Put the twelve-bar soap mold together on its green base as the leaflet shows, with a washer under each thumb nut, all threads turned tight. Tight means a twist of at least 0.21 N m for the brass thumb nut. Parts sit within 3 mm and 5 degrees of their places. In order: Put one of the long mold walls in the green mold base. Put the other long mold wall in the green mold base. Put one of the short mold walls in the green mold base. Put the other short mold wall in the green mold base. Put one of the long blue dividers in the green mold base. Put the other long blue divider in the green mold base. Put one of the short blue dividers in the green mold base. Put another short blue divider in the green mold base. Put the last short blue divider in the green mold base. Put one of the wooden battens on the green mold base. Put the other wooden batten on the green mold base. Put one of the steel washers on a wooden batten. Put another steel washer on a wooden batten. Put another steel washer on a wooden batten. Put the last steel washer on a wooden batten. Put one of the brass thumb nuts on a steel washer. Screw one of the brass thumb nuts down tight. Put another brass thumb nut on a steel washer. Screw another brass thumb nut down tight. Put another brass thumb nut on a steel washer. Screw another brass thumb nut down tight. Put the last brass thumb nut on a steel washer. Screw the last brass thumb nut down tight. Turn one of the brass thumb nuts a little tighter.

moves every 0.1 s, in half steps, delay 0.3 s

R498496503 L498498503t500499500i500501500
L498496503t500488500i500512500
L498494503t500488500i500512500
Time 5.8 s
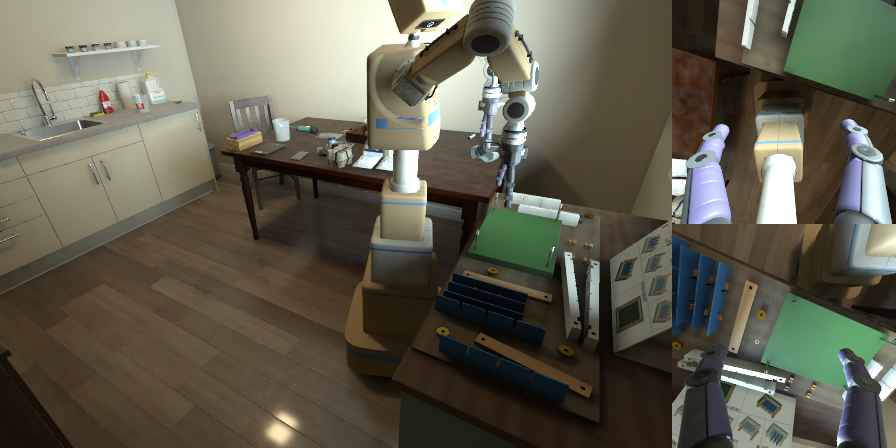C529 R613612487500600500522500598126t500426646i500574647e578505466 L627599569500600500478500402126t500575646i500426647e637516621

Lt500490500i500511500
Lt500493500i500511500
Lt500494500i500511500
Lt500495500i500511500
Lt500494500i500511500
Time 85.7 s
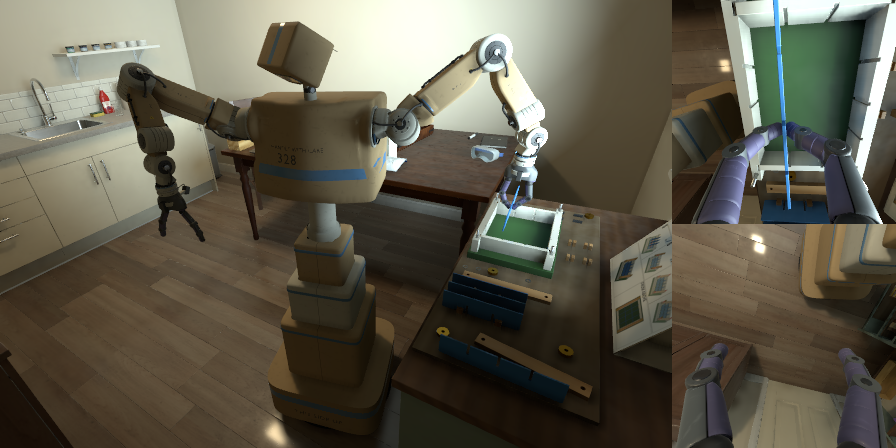C529 R369639494500600500595500470126t500426646i500574647e352530530 L636639516497600505584505447000t500508645i500493646e602524518

hold
L499500504
hold
hold
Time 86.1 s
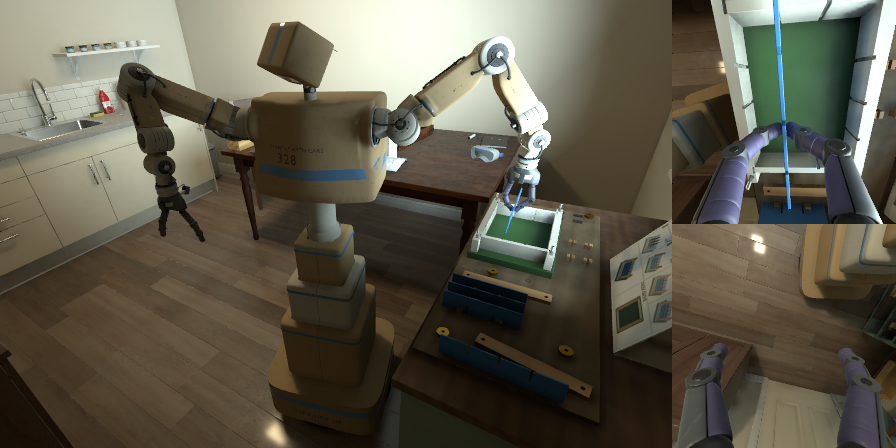C529 R369639494500600500595500470126t500426646i500574647e352530530 L638640514497600506584505446000t500508645i500493646e603526517

L491508503496502492500
L485516504492502487500
L486512503492502490500
hold
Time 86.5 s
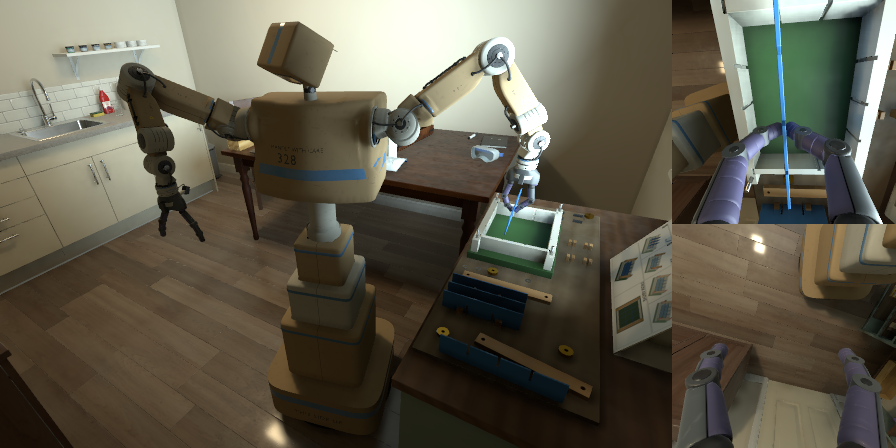C529 R369639494500600500595500470126t500426646i500574647e352530530 L638641514498600505584505446000t500508645i500493646e603526518

hold
hold
L501500503
L499502504
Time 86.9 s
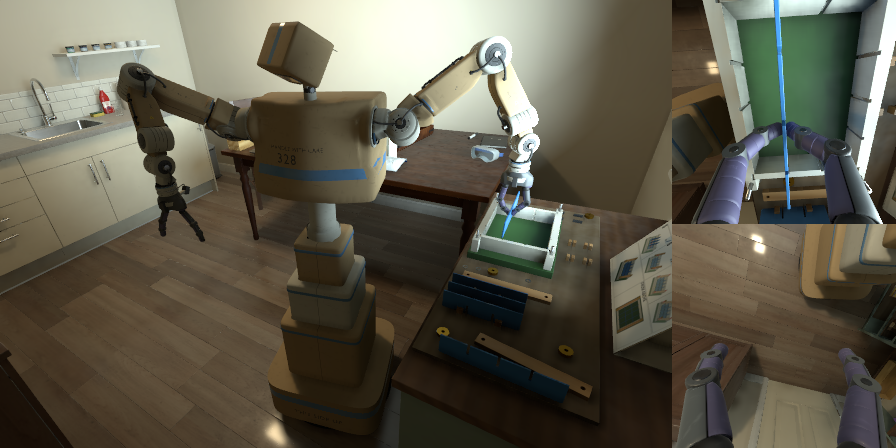C529 R369639494500600500595500470126t500426646i500574647e352530530 L636643514504600501583498445000t500508645i500493646e602525520

L501504503
L501508503
L501510503
L498508503
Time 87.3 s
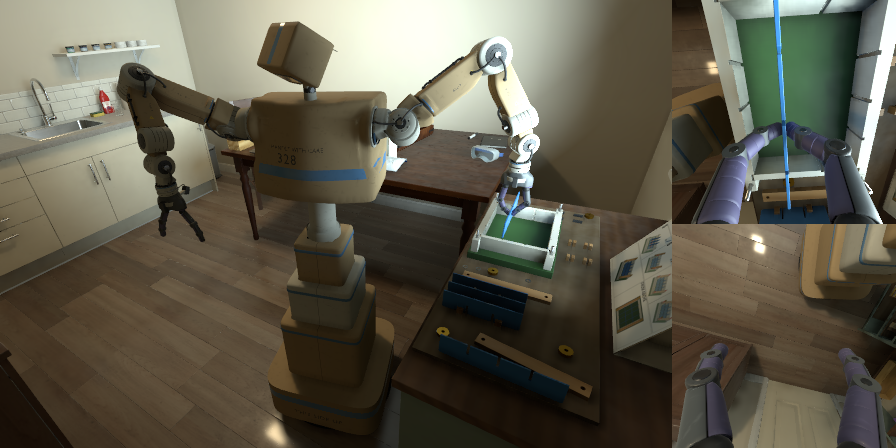C529 R369639494500600500595500470126t500426646i500574647e352530530 L636644514503600501583498445000t500508645i500493646e603526520

L499504502
hold
hold
hold
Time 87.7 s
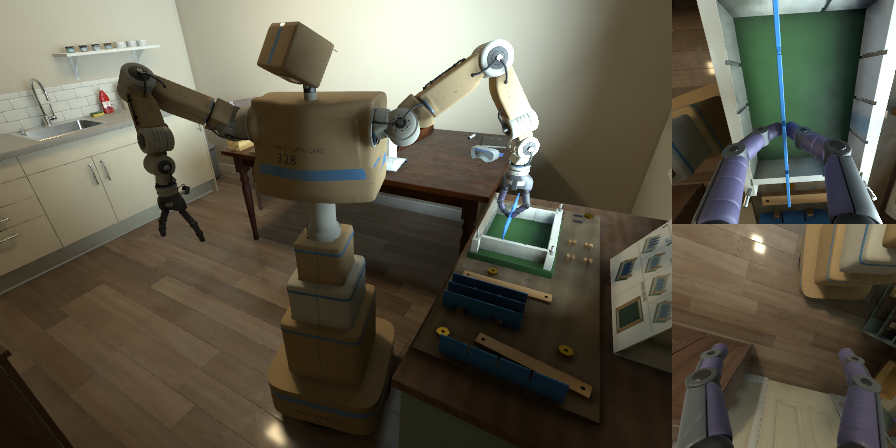C529 R369639494500600500595500470126t500426646i500574647e352530530 L636646515503600501583498445000t500508645i500493646e604528520

L498496503
L496496502
hold
L497498501
hold
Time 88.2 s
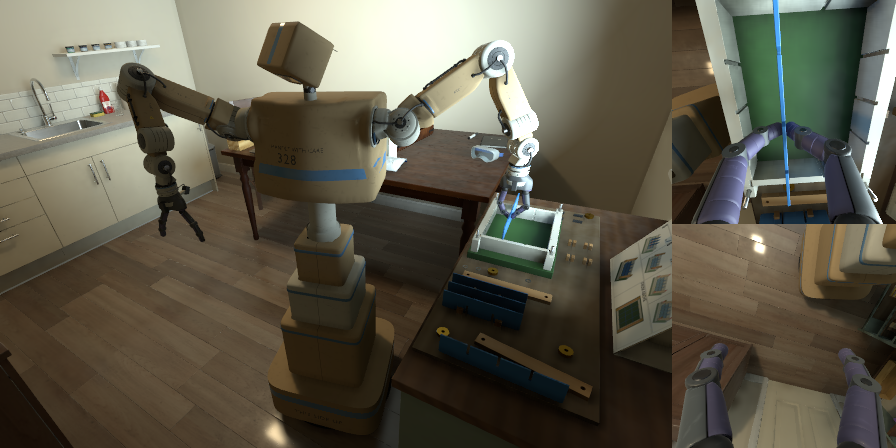C529 R369639494500600500595500470126t500426646i500574647e352530530 L636646514504600501583498445000t500508645i500493646e604528520

hold
L500496500
hold
L502498501
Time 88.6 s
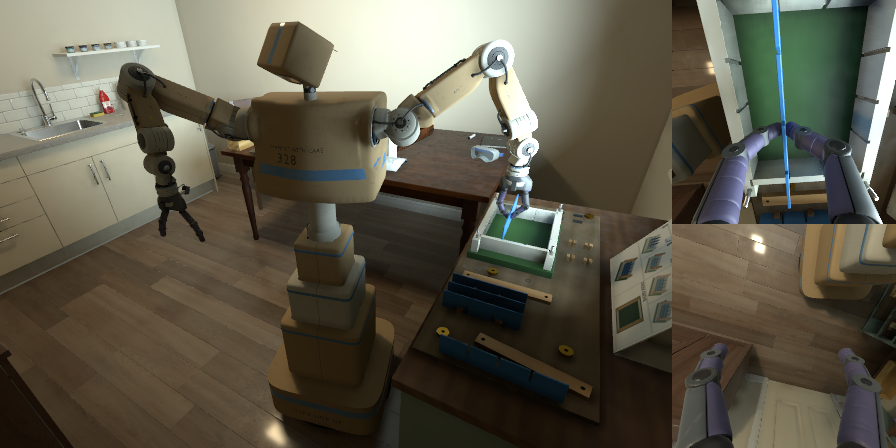C529 R369639494500600500595500470126t500426646i500574647e352530530 L636647514504600501583498445000t500508645i500493646e604528520

L503498502
hold
L499496504
hold
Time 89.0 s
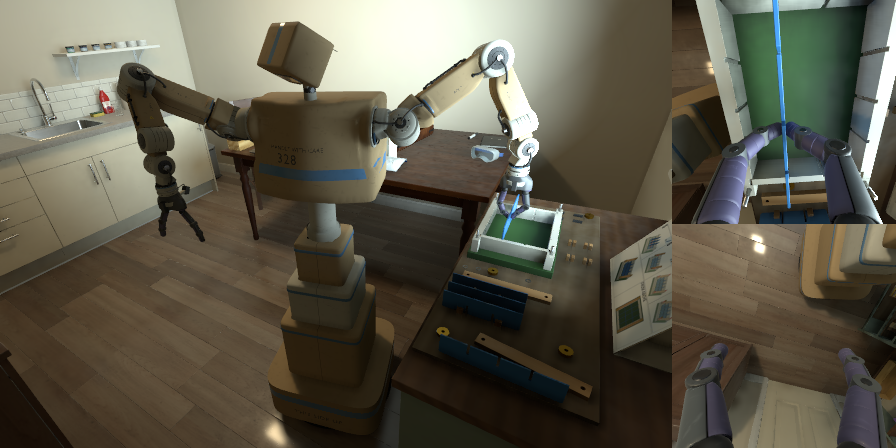C529 R369639494500600500595500470126t500426646i500574647e352530530 L636647514503600501583498445000t500508645i500493646e604528520

L497498505
L498498503
hold
hold
